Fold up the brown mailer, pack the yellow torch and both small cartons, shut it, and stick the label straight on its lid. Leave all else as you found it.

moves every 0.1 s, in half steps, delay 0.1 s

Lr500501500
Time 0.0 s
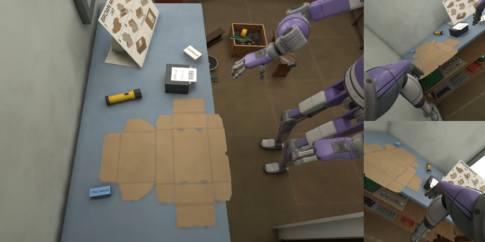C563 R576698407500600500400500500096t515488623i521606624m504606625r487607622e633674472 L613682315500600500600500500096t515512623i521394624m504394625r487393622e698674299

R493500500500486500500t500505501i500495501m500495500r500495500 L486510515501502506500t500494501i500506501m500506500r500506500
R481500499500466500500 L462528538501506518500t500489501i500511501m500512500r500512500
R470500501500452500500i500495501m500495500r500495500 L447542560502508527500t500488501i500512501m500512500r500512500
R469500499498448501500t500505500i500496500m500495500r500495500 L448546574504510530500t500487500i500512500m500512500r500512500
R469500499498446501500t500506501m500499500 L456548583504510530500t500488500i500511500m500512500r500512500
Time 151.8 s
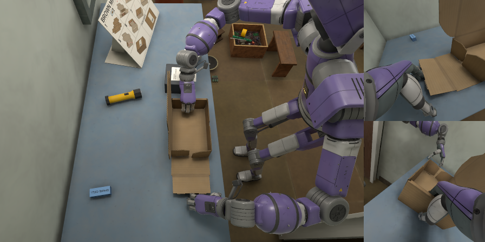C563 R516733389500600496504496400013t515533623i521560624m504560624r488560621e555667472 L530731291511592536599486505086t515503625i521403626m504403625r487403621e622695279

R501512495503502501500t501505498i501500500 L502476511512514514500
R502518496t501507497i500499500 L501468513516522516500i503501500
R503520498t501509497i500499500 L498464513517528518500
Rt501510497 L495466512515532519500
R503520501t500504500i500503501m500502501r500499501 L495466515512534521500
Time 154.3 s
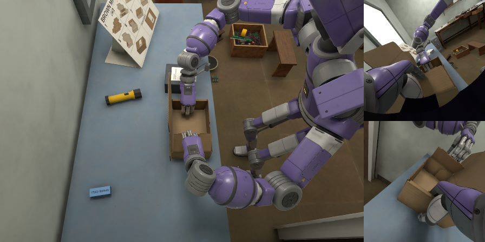C563 R516734388499600498502498400013t516531624i521556623m504560623r488559622e554667471 L517704328501598519513519403085t515503625i521404626m504403625r487403621e582689291

L487506526484518505500e475486512
Le491490501
L497502499500500500500i500501500m499499500
Lm499499500
L500506500t500498500i500503500m499502500r500504500
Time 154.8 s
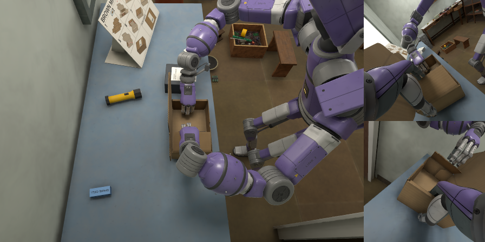C563 R516734388499600497502497400013t516531624i521556623m504560623r488559622e554667471 L516705333500599510502510401086t515503625i521402625m505404625r487403621e578687292

L502518499502498499500t500496500i500506500m500505500r500506500
L504532500504498500500t500496500m500505500r500506500
L506538499506498499500t500496500i500501500m500505500r500506500
L507540500504500500500t500496499m500505500r500506500
L507538500504500500500m500505500r500506500
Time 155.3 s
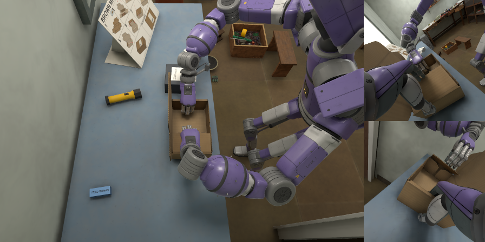C563 R516734388499600497502497400013t516531624i521556623m504560623r488559622e554667471 L517710333500599514503514401076t515499625i521406625m504409625r487410621e581690292

L505536501504500500500t500496500m500505500r500506500
L502532503505500501500t500494500m500505500r500505500
L500530504505500501500t500494500m500505500r500505500
L499526505506500499500t500495500m500505500r500505500
L499524505506500499500t500495500m501505500r500505500
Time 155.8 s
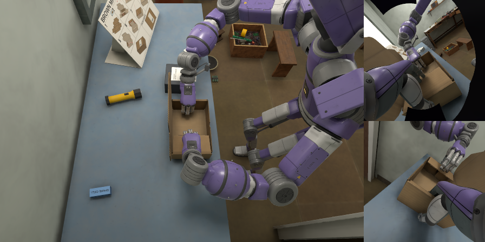C563 R516734388499600497502497400013t516531624i521556623m504560623r488559622e554667471 L518718334499598518503518402066t515491624i521406625m503416625r487419621e585694293

L499522505t500495500m501505500r500505500
L499520505t500496500r500505500
L499520505t500499500i500502500m500499500r500495500
L498522504t500493500i500506501m500501501
L498520501496500500500m500501500
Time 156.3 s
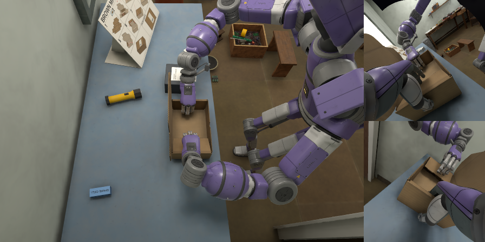C563 R516734388499600497502497400013t516531624i521556623m504560623r488559622e554667471 L518723335499598521503521402060t515487624i521407625m504419625r487422621e586696294

L498518497493500500500t500493499i500504500m500502500
L500516496492500498500t500494500i500503500m500503500r500501500
L500516496492500498500m500503500
L500516496493500500500t500495500i500502500m500504500r500502500
L499516494491500501500i500502500m500504500r500502500
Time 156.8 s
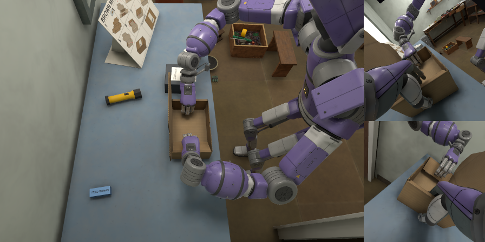C563 R516734388499600497502497400013t516531624i521556623m504560623r488559622e554667471 L518727334500599516503516401051t515483624i521413626m504421625r487420621e586696294

L499514494490500499500t500496500i500502500m500504500r500502500
L498512492492500498500t500496500i500503500m500504500r500503500
L498512492493500500500t500496499
L498512489493500500500t500496499i500503500m500503500r500503500
L498510489497500499500t500496499i500503499m500504500r500503500
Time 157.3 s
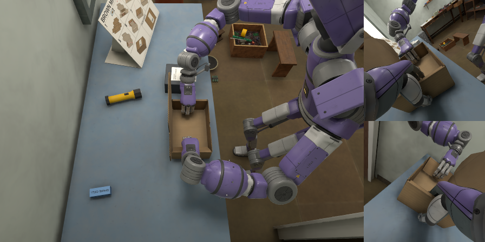C563 R516734388499600497502497400013t516531624i521556623m504560623r488559622e554667471 L518730333500600510503510401041t515477624i521417626m504425625r487423621e586696294

L498506489503500501500i500502500
L499504491507500500500t500496500i500502500m500504500r500502500
Lt500496500i500503500m500505500r500502500
L498502497t500495499i500504499r500502500
Lt500494499i500505500m500506499r500503500
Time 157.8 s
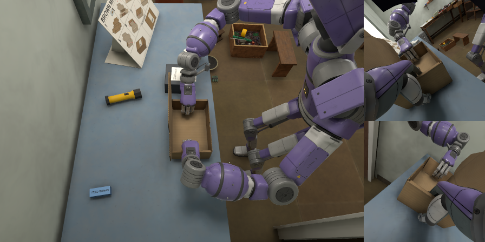C563 R516734388499600497502497400013t516531624i521556623m504560623r488559622e554667471 L518731331499599511503511401031t515471623i521421625m504427625r487427621e587696294

R497500499500500500500 Lt501493499i500505500m500507499r500503500
Lt501493499i500505500r500503500
R499502498t500499500i500507502m500504501r500507500 Lt501491498i500505499m500508498
Lt501489497i500505499m500509498
L500502500t501488496i500505499m500510498r500502499
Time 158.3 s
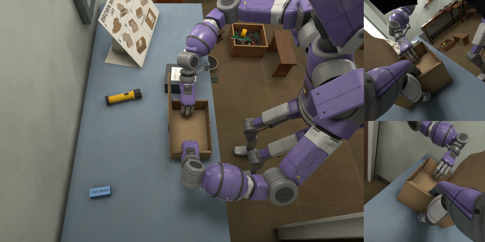C563 R516734387499600497502497400018t516530624i521562625m504563625r488560622e554667471 L518731331500599511503511401024t516467623i521428625m504429626r487429622e587696293

Rt500498501 Lt501487496r501503499
Ri501504501 Lt501485495i500505499m500510497
Lt501484495i500505499m501510497r500502500
Ri501505501 Lt501483494i500505499m501511497
R501508502i500505501 Lt502481493i500506499
R502516503502500499500i500505501 L501502497502500499500
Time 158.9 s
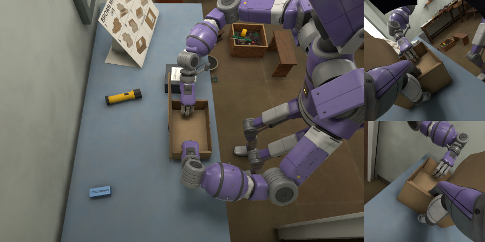C563 R516734388499600497502497400021t515528625i521563625m504565625r488566622e554667471 L518731331499599511503511401022t515467623i521430624m504431626r487431621e587696293

R503520505503500498500i500506501 L500500496504500500500t502479492i500507498m500512496r500503500
R503520505 L500500496507500500500
Ri500506502 Lt502478491i499509498m500514496
Ri500507502m500500501 Lt502477491i499510498r501505499
L499500498502498499500
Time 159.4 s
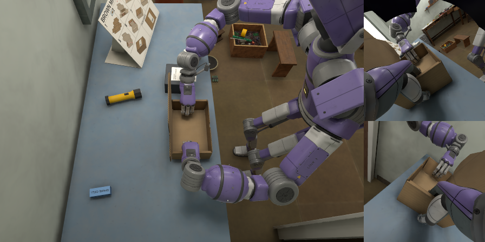C563 R516734388500600497502497400022t515528625i521563624m504565624r488566622e554667471 L518731330499599515502515401020t516465623i521430624m504430626r487431622e587696294

Lt503475489i500511497m501515494
Ri500508503 Lt503473488i500512497m501516494
Rm500501502 L499500498500500500500
Ri500509503 Lt503472487i500511497r500505499
L498500501t503471487i500511497m500514495
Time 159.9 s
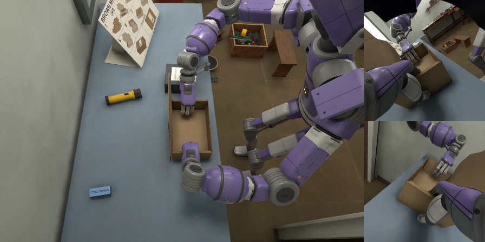C563 R516734388500600497502497400021t515528625i521563625m504565625r488566622e554667471 L518731330499599516503516401015t515464623i521433624m504434626r488433621e587696293

Ri500510502 Lt504471486i500511497m500514495r500504499
Lt504470485i499511497m501514495r500504499
Ri500511502 Lt504469483i499511496m501514495r500504499
Ri500512502 Lt504468483
Lt505468483i500509497m500511496r500503500
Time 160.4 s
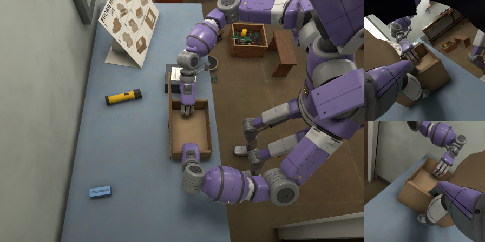C563 R516734388500600497502497400021t515528625i521563625m504565625r488566622e554667471 L518731329499599515503515401004t515459622i520440623m504441624r488438620e587696293

Ri500513502m499502501
L498498508503500501500
Ri501513502 L497498506509500499500t505469482r500504499
R502522503i501514502m500502501 L499498505509500499500t505468482
L498498508500500500500
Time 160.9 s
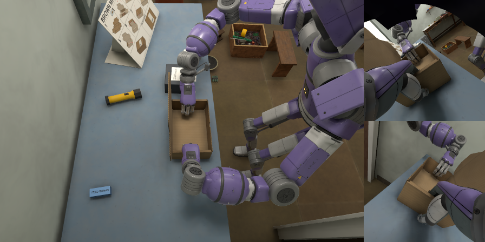C563 R516734388500600497502497400022t515528625i521564625m504565625r488566622e554667471 L518731329500598518503518402004t515459622i520440623m504441625r487439621e587696293

Ri501513502 L499498510491498501500
Rm500502501 L497498511486498499500
Ri501514502 L497500511486500499500
Ri501514503
Li500508497r501504498
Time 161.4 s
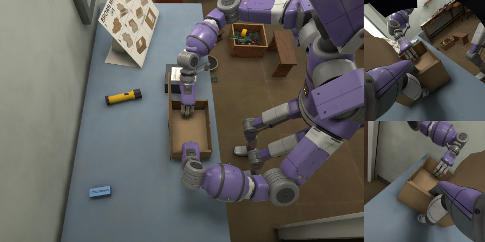C563 R516734388500600497502497400022t515528625i521565625m504565625r488566622e554667471 L518731329500600509503509400004t515459622i520440623m504441625r487440621e587695293

L498498508500500500500
Rm500502501
R503510501t500496500i500518502m500507501r500504500 L497500506
R502484499t500491500i500526501m500513501r500510500 L499500505r500503499
R502446496t500486500i500532498m500520500r500514500 L499500503
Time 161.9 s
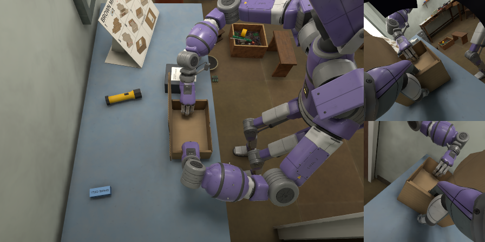C563 R516733388500600497502497400030t515526625i521571627m504570626r488568622e554667471 L518731329500600508503508400004t515459622i521440623m503441625r488440620e587695293

R501406495t500483500i500517497m500516499r500516500e493446511 L501500497t504470482m501513494
R511390487500506500500t500485500i500503499m500511499r500514500e494436513 L501500495t502470482i500516495m501515494r500502499
R521404469500520500500i500495501r500510499e493440508
R530432452498538501500i500494501e493446500
R539466436498552501500e488464484
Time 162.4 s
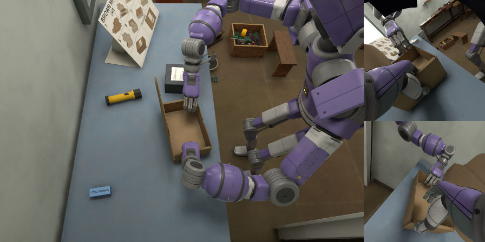C563 R520710382499600498488498401070t515505625i521591625m504589625r488590621e553653473 L518731329500600509503509400002t517456622i521437624m503441625r488442620e587696293

R545488426498558501500e485496470
R546502423498560501500e479524452
R542498420495564503500
R542498420495566503500
R542498420495564503500 Lt500469482
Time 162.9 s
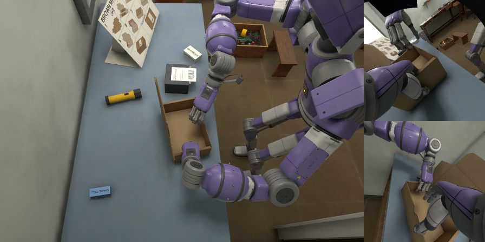C563 R530708364496600497444496417070t515505625i521589626m504589625r488590621e548654463 L518731329500600509503509400002t518456622i521437624m503441625r488442619e587696293

R544500419495566503500
R544500419497566502500e492524362
R544500419497564502500e505518352
R537504416498558504500e517518354
R518512411499544503500e528518368
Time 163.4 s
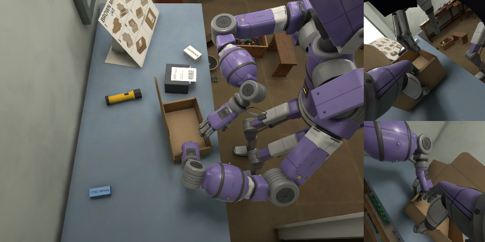C563 R540708344493600497408492461070t515505625i521589626m504589625r488590621e545661432 L518731329500600509503509400003t517457622i521437624m503441625r488442619e587695293

R501520421500526500500e529514402
R495524452
R496526486 Lt499469482m502515493r500501500
R498524501
R498522501e505524504
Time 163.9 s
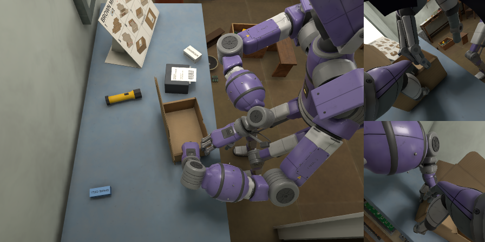C563 R541713331492600498403492476070t515505625i521589626m504589625r488590621e550665411 L518731329500600509503509400003t517457622i521437624m504441625r488442620e587695293

R500520500e506530503
R500516500e506526503
hold
hold
R500492500500500500500r499499501
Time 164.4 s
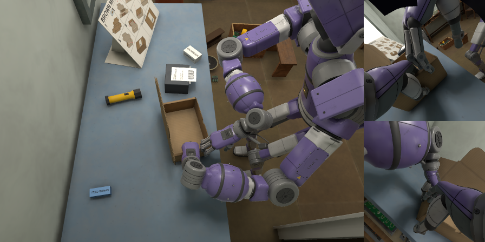C563 R541716331491600498403491476070t515505625i521589626m504589625r488590621e551671412 L518731329500600509503509400003t517457622i521437624m504441626r488442620e587696293

R499482503
R501480513500496500500
R501488525500492500500
R499504522
R499514510 Lt498469481
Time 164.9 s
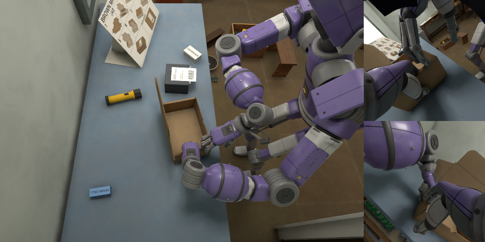C563 R541713334491600498404491473070t515505625i521589626m504589625r487589622e550669414 L518731329500600509503509400003t517457622i521437624m504441626r488442620e587696293

R500520500r500501500
R501518497500498500500
hold
hold
hold
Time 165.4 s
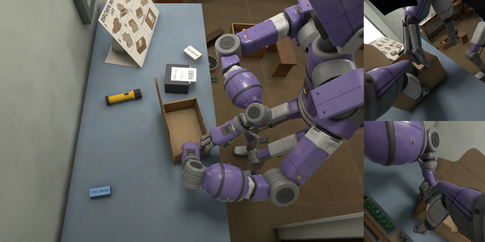C563 R540716334490599497405489472070t515505625i521589626m503589624r487590622e550671416 L518731329500600509503509400003t517457622i521437624m504441626r488442620e587696293

Rm501501502
Lt498476487i499511496m500512494
R500514500 L500498500t499491496i500504499m500504498
R502518499m501501502e506518503 L500500500t500501500i500499500m500499500r500499500
Re509526504 Lt500501500m501499500r500498500
R502520499 Li500499500
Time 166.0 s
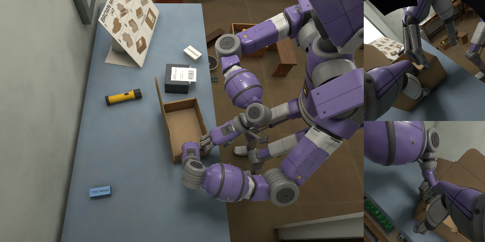C563 R540716334489599497405489472070t515505625i521589626m503589624r487590622e550671416 L518731329500600509503509400005t517458623i521437625m504440626r488442620e587696293

R500522500m502501503 Lr500501500
Rm502502503
Lt500498499
R502522499502500492500
Lt500497499
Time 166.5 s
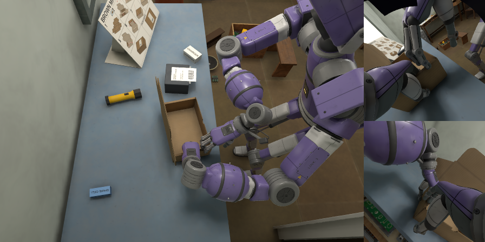C563 R540716334488599497405488472070t515505625i521589626m504589625r487590622e551673416 L519731329500600509503509400008t517460623i521435625m505439626r488442620e587695293

hold
Rm501503503
Lt500497499
hold
L496500498t500496499
Lt500496498
Rm500503504 Lt500496498
Lt500496498
Lt498504501i500500501m499501499r500496502
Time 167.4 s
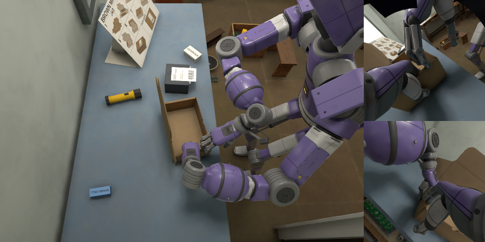C563 R541716334488599497405487473070t515505625i521589626m504589625r487590622e551674416 L518731329500600509503509400007t517459622i521435625m505439626r488442620e587695293

R499526503m501504503 L496502500t498507502i500503501
R499530505 L497502502
R499536505m501504502 L497502502t499503501i500501500
R499540505 Lt500503500i500503499
R498546504 Lt500502500
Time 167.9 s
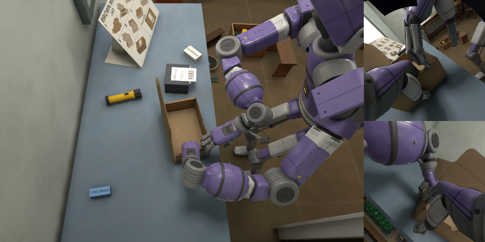C563 R541716334487599496405486473070t515505625i521589626m504589625r487590622e551674416 L518731330499600509503509400012t515465624i521437626m504440625r488439622e586695293

R496550505e510532510 Li500502500
R497550506e513536511 Li500502500
R496502498500500500500t500499500i500501500m500505505e500498500
hold
R493504495501500495500m499503504
